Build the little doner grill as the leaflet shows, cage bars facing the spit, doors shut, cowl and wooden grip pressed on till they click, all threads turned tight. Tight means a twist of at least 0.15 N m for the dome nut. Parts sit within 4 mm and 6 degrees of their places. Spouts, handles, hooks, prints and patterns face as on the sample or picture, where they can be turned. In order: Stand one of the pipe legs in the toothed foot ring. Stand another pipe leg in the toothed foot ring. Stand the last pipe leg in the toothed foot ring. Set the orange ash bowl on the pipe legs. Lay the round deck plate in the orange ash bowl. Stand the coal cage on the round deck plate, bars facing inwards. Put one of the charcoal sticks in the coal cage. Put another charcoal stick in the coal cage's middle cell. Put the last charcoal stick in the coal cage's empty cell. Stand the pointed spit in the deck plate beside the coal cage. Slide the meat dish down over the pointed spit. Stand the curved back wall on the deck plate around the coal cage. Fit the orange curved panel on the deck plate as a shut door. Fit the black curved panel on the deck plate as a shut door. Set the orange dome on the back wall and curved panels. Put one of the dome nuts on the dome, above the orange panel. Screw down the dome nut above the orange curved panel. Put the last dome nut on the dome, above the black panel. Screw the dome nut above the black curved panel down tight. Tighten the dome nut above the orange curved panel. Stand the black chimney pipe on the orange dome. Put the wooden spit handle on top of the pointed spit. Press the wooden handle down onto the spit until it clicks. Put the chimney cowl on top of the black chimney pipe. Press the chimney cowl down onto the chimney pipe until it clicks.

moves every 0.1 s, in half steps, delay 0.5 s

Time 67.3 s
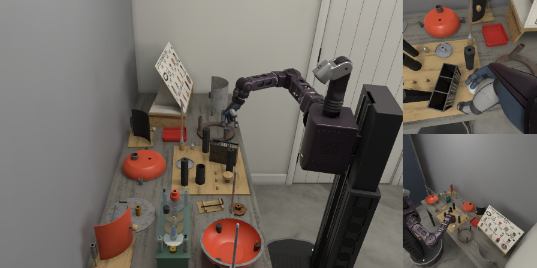C532 R540705600516576437422549539037t513514605i520564605m505563605r491534555l482533550e613663647

R500452497e500452500
R500456497e500454500
R501468499e503458500
hold
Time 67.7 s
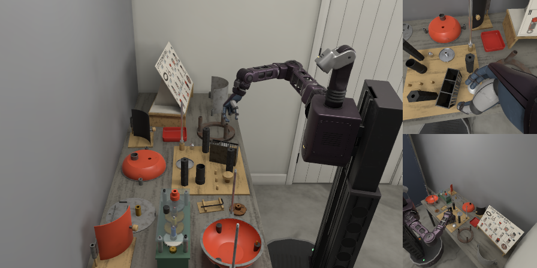C532 R540694600516576437422549539037t513514605i520564605m505563605r491534555l482533550e613652647

hold
R500500497
hold
hold
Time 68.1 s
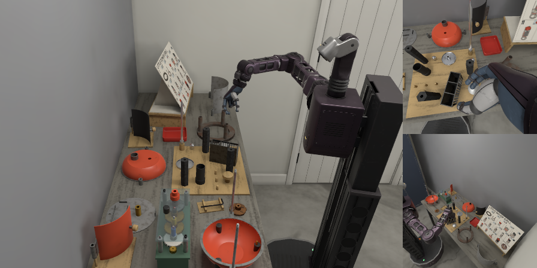C532 R540684600516576437422549539037t513514605i520564605m505563605r491534555l482533550e613643647

hold
B504507506
B510519517
B517533530
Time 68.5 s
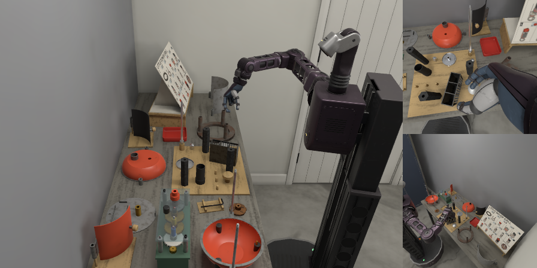C532 R540682600516576437422549539037t513514605i520564605m505563605r491534555l482533550e613640647

B523544540
R493500490501500499500 B526551546
B528555549
B526552547
B524547543
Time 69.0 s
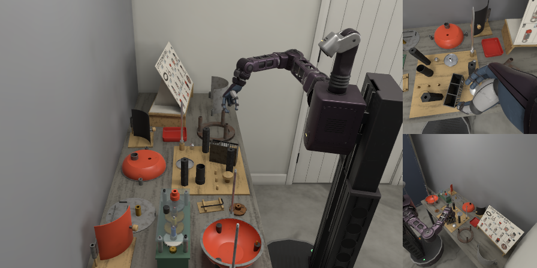C532 R537682596517575437421549538037t513514605i520564605m505563605r491534555l482533550e609640644

B519537534
B513526524
B506512511
hold
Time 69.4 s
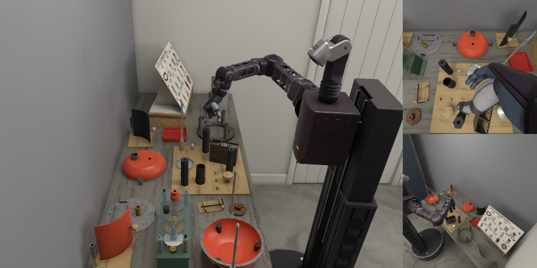C532 R515682564525576440418549528037t513514605i520564605m505563605r491534555l482533550e580639621

hold
hold
hold
hold
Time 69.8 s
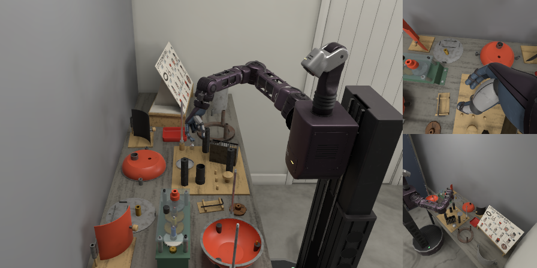C532 R500682536531576443415550519037t513514605i520564605m505563605r491534555l482533550e560640601

hold
hold
hold
hold
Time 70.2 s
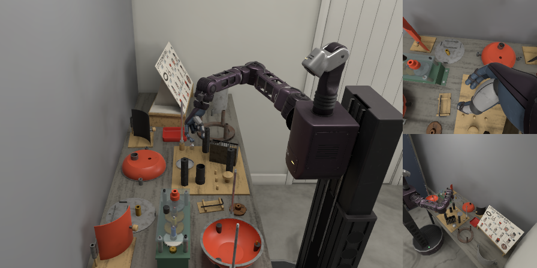C532 R501682537531576442415549519037t513514605i520564605m505563605r491534555l482533550e560640600

hold
R504500482501504499500
R510500462503508494500
R514506435504512490500
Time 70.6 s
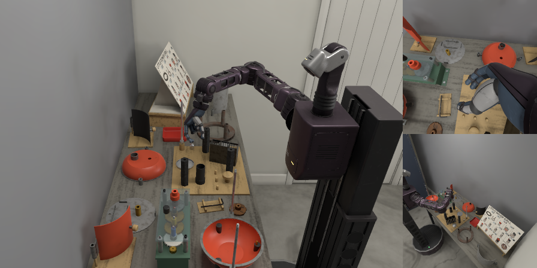C532 R500682536531576443415549519037t513514605i520564605m505563605r491534555l482533550e559640600

R517516415504516484500
R520530404503518483500
R522540401503520483500
R524550402503518486500e428500445
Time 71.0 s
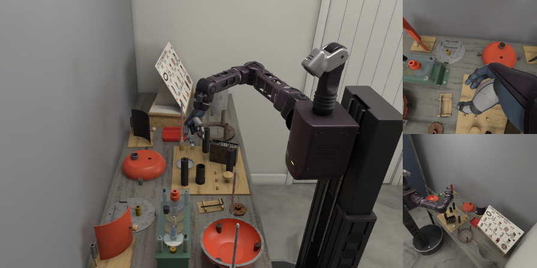C532 R501682534531576442416550521037t513514605i520564605m505563605r491534555l482533550e559639600

R525558407503518486500e428504437
R524562408503516486500
R521562408501516484500
R515562408501514484500
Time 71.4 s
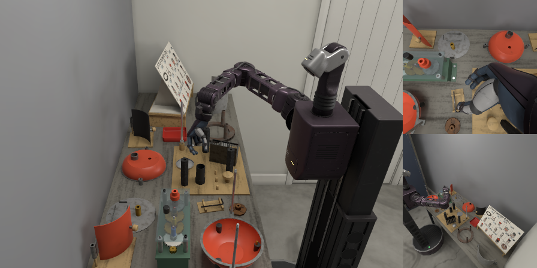C532 R504687517532574441424558531037t513514605i520564605m505563605r491534555l482533550e548638594

R514562407501514484500
R511562407503514486500
R511564409504514484500e457540410
R511566421501512484500e470544419
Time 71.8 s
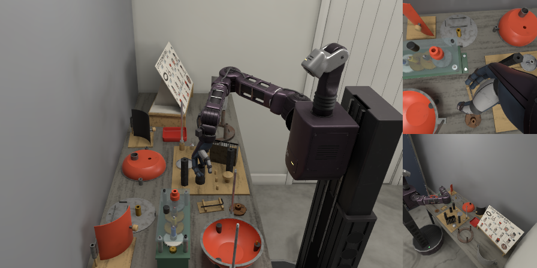C532 R509698498533572439435564540037t513514605i520564605m505563605r491534555l482533550e533639581

R511562438500510486500e483546438
R510552459500508489500e491540458
R507538476500506494500e496526470
R504520490
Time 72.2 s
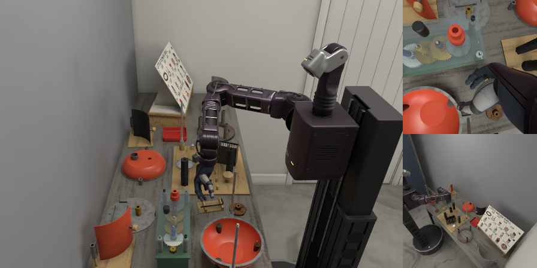C532 R511711480535569437447570547037t513514605i520564605m505563605r491534555l482533550e521647563

hold
R501498499500500500500
R501498499
hold
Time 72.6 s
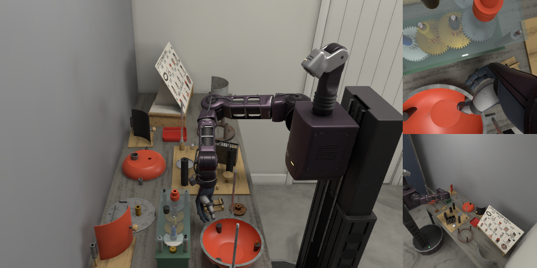C532 R513723468537566435457575551037t513514605i520564605m505563605r491534555l482533550e516656549

R503506497
R507518493
R510528487500498500500
R511534483
R508532483
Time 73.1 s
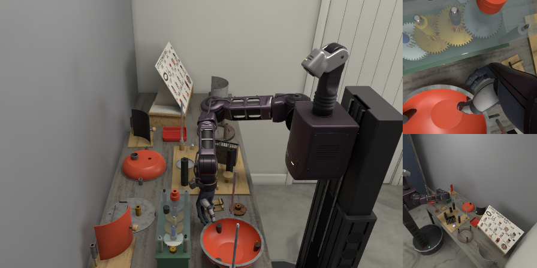C532 R513725468537566434458575551037t513514605i520564605m505563605r491534555l482533550e516657548

R507528484
R506520489
hold
hold
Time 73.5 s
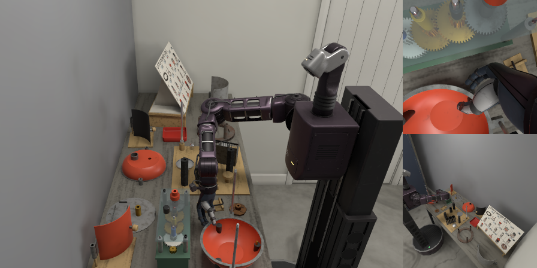C532 R514728467537566434457575551037t513514605i520564605m505563605r491534555l482533550e516659546

hold
Rt500506500i500495500m500495500
hold
Rt500507500i500495500m500495500
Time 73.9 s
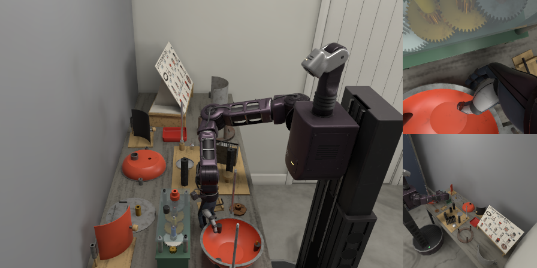C532 R515734464538566435457575551037t513514605i520564605m505563605r491534555l482533550e517664543

Rt500506500i500495500m501495500
Rt500506500i500495500m501495500
Rt500505500i500494500m500495500
Rt500506500i500494500m500494500
Rt500506500i500494500m500494500
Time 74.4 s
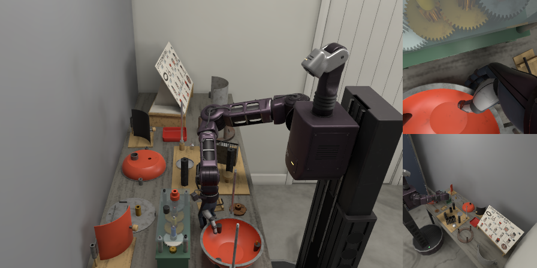C532 R515734464537566434457575551029t513519605i520560605m505560605r491534555l482533550e517664543

Rt500506500i500494500m500499500
Rt500501499i500494500
Rt501512496i499495498m499493497l500500499
Rt503528487i497487494m499484493r500500498l501500498
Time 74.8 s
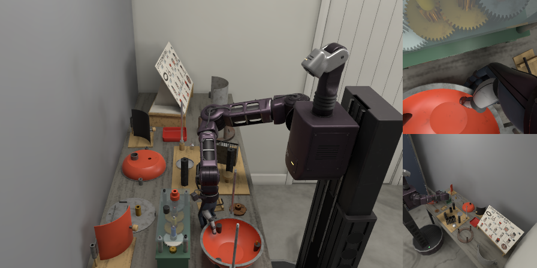C532 R515734464537566434457575551016t513526605i520554606m506554605r491534555l482533550e517664543

Rt506539476i495480489m498478488
Rt507537475i495477487m498476485r500500497l501500498
Rt506530480i494476486m497475485l501500498
Rm497476485r500500498
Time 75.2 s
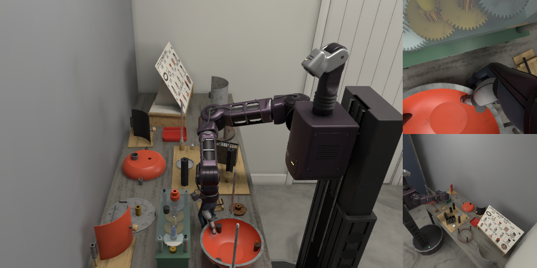C532 R516734464537566435457575551010t513528606i521549607m506552606r491534555l482533550e517664543

Rr500500498l500500498
hold
hold
R503484500r500500498l500501498
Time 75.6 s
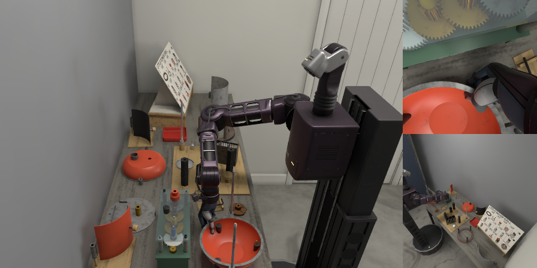C532 R516734464537567435456574552000t512539601i520548605m506550605r491534553l482533548e517664542

R503472500
R501460499t507529481r500500498
R501456499
R501456501t507528482i494476486r500500498l500501499
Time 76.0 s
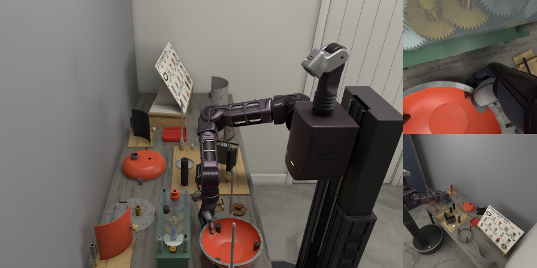C532 R515734464536567436456573552000t512539601i520548605m506549605r491535552l482533546e517664542

R503464503
R501478501
hold
Ri494475486m498475484r500501498l500501499
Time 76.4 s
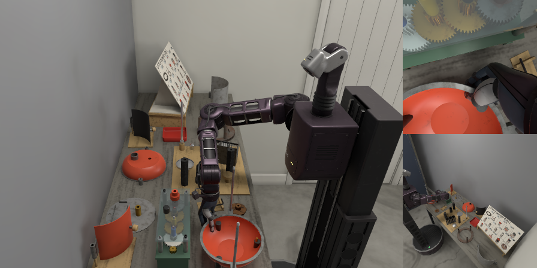C532 R515731464536568436456573552000t512539601i521548605m506550605r491536551l482534544e516662543

hold
hold
R504492501t507527483e501496504
R503482500e501482507
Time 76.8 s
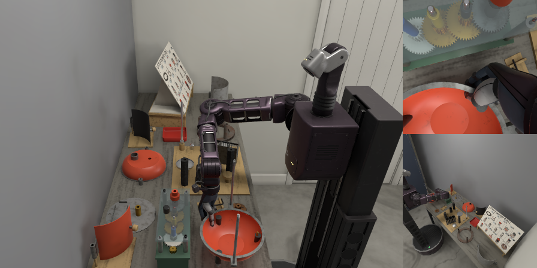C532 R515725464536568436456573552000t512539601i521548605m506550605r491536550l482535544e516658544

R503468500e501470507
R503454500494500494500e501460507
R503442500493500493500e501452510
R503432500493500493500e501448510
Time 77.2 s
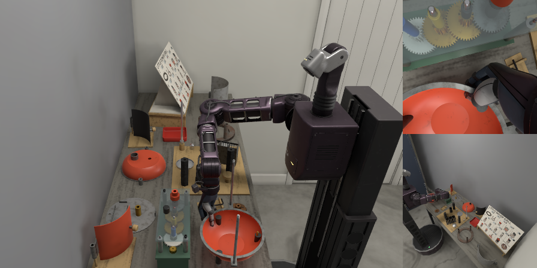C532 R515725464536568436456573552000t512539601i520548605m505550605r491538549l482535543e516658544

R503438500494500492500t507526484i495474484r500499499e501452510
R503452500e501460507
R501456501494500494500e503464506
R503452500e503460506
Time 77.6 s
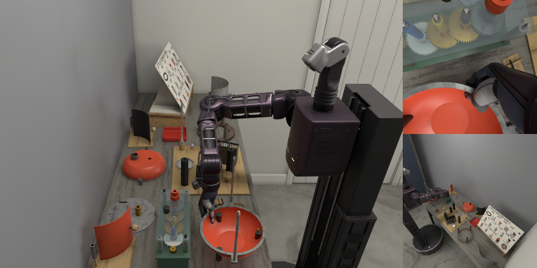C532 R515720464536568436456573552000t512539601i520548605m505550605r491538549l482536543e515652543

R504448501e503458506
R504448501e501456504
R503452500e501460504
R503452500e501462504
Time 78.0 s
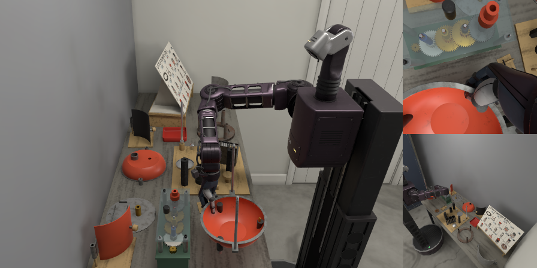C532 R515709464537566435457574551000t512539601i519548605m505550605r491537549l482535543e515642544

R503454500t507526485m498475483e501464504
R503458500e501466504
R503466500e503472503
R503476500e503480503
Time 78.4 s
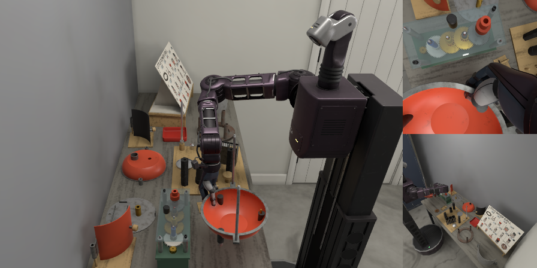C532 R515700464537566435457575551000t512539601i519548605m505550605r491537549l482535543e515633544

Re503496503
hold
hold
hold
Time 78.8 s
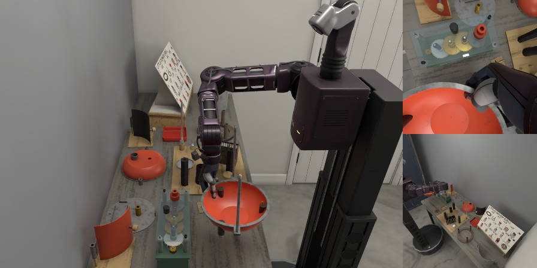C532 R515692464537566435457575551000t512539601i519548605m506550605r491537549l482535543e515625544

R504492504
R507492513
R510492527494500494500
R513492541496502493500
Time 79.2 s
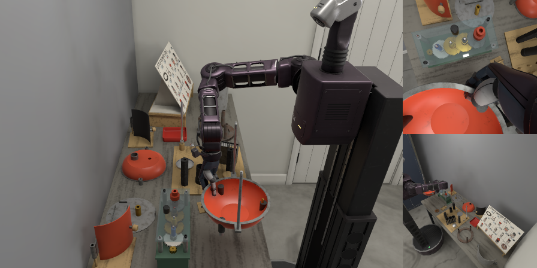C532 R515690464537566435457575551000t512539601i519548605m506550605r491537549l482535543e515622544

R517492554496502493500
R520492568494502494500
R524494581494502494500
R530496592494504494500t506526485i495474484r500500499
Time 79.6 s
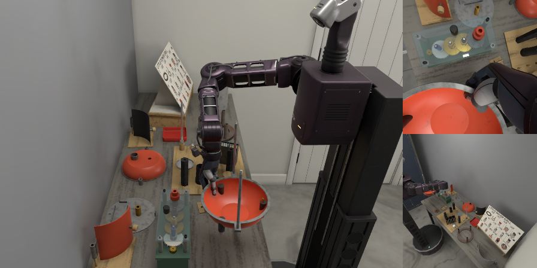C532 R515690465537566435457575551000t512539601i519548605m506550605r491537549l482535543e516622545

R534496599496506493500
R538498606496506493500e564486600
R540502605496506493500
R541506603494506494500
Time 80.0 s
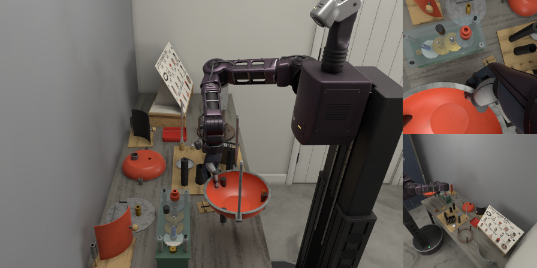C532 R518689475537565434458575551000t512539601i519548605m506550605r491537549l482535543e519621555

R543510602494506494500
R547512600494508494500
R550514600496508493500e608486570
R551520599497508494500e610482562
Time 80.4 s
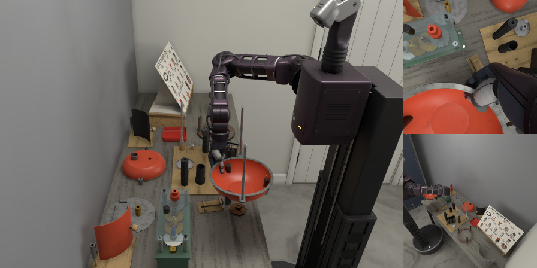C532 R524690495534564432461576552000t512539601i520547605m506550604r491538549l482536543e529620575

R551522596496508496500
R554526593496508496500
R557530590496506496500i494474483m497474482r500499499
R557532585496504496500
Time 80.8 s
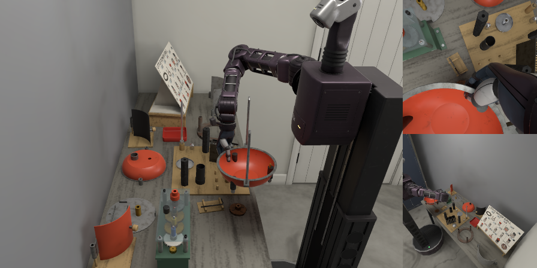C532 R531692516531563429463577553000t512539601i520547605m506550605r491538549l482536543e547619593

R554532579496504496500
R548530568
R543528556
R535524544499498496500
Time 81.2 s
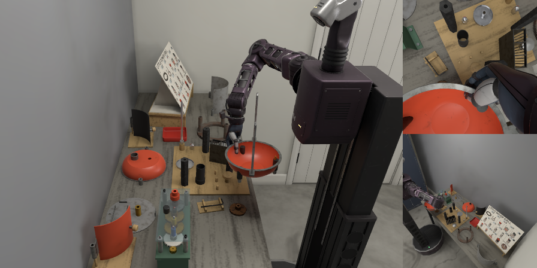C532 R541698536527563427466577555000t512539601i520547605m506550604r491538549l482536543e569617603

R530520535
R523514525
R516508516496498496500
R508502506
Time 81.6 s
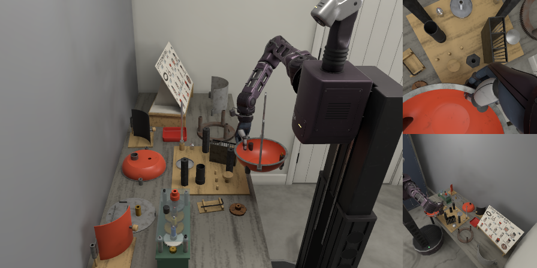C532 R552705553525563427468577555000t512538601i520547604m506549604r491538548l482536543e585614606

R504498499
hold
Rt507527484
hold
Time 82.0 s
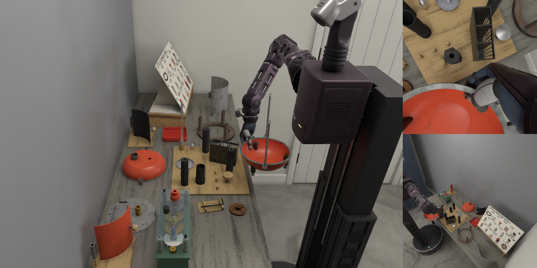C532 R558710562525564427467576556000t512538601i520547604m506549604r491538548l482536543e590612607

hold
hold
R501496490
R503496489
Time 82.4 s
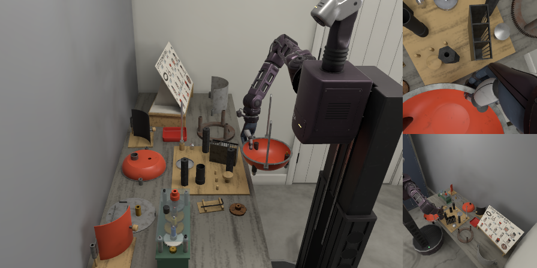C532 R559711563526564428466576555000t512538601i520547604m506549604r491538548l482536543e590612607

hold
hold
hold
R508502506496498496500
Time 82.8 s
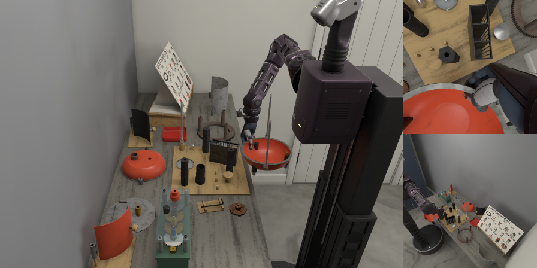C532 R559711563526564428466576555000t512538601i520547604m506549604r491538548l482536543e590612607

R516510516496496496500
R526518528496492496500
R531524534496488496500
R535528544497480497500e490498501
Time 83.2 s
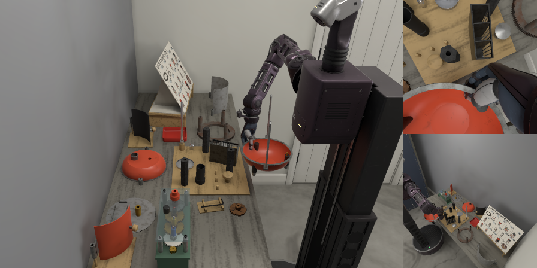C532 R559711562526564428466576555000t512538601i520547604m506549604r491538548l482536543e590612607

R535530547497472497500e483506500
R531528545497466497500e483508500
R526524540497462497500e483512500
R518514535497460497500e484510499
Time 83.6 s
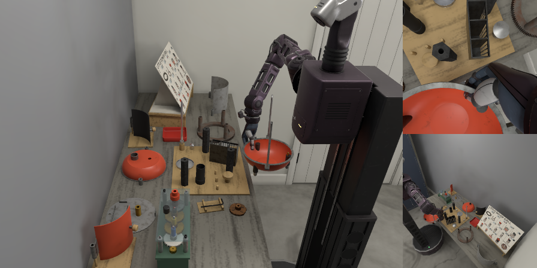C532 R561713566527564428464576554000t512538601i520547604m506549604r491537548l482535543e590612607

R513508530499460496500
R507502527499460496500
R503500525499458496500
R501498524497458494500
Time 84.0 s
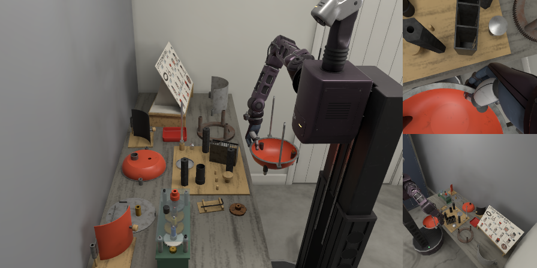C532 R569720576539565434454575547000t512538601i520547604m506549604r491538548l482535543e588613606

R497496523499458493500
R496492521500458494500
R494490520500460494500
R493490518501458493500
